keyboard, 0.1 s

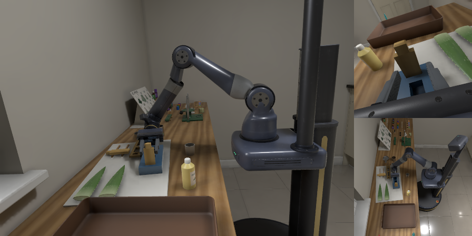R -143 328 812, -1 38 -92, -100 1 1, 52. Base. Camera 1233, -2 24 97, 100 8 0

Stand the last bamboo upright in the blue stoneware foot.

> a5 r1 w8 e3 z12
